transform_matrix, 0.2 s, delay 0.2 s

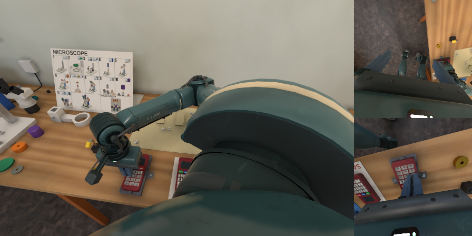R 334 -175 830, 1 0 -100, 90 44 0, 5. L 471 96 1120, 0 0 -100, 0 -100 0, 110. Base. Head -57 43. Camera 75 -69 1286, 40 -61 -68, -84 -55 0
right matrix: -0.436 0.900 0.006 0.334 0.900 0.436 -0.002 -0.175 -0.004 0.005 -1.000 0.830; gripper: 0.005
left matrix: 1.000 0.001 0.000 0.471 0.001 -1.000 0.000 0.096 0.000 0.000 -1.000 1.120; gripper: 0.110
base: 0.000 0.000 0.000
head: -0.993 0.751

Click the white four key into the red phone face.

right matrix: -0.436 0.900 0.006 0.334 0.900 0.436 -0.002 -0.175 -0.004 0.004 -1.000 0.817; gripper: 0.007
left matrix: 1.000 0.001 0.000 0.471 0.001 -1.000 0.001 0.096 0.000 -0.001 -1.000 1.120
head: -0.992 0.750
